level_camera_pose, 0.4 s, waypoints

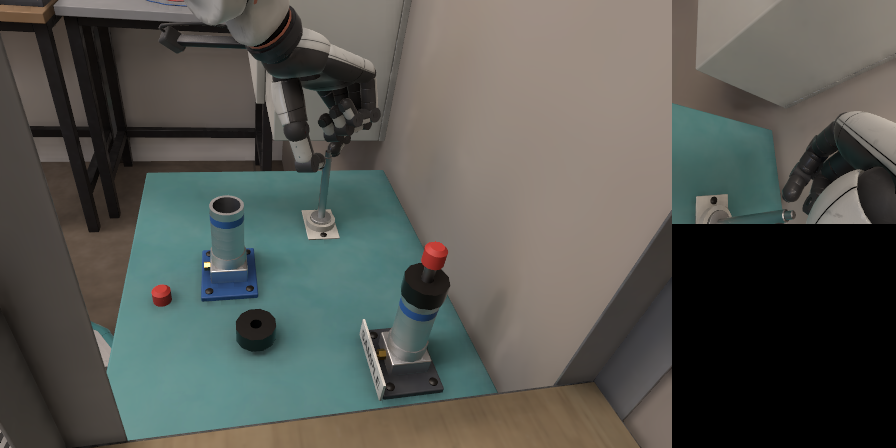R 29 338 579, 31 94 -16, 48 -1 88, 12, tips 24 43 155, 25 90 156, 9 62 105, -14 57 93, -31 55 84. Camera 450, 7 61 79, 99 -11 0
R507585395531594484548499588012t500500500i500500500m500500500r500500500l500500500

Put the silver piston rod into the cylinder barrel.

R508587394531594484548499588012t500499499i500500501m500500501r501500500
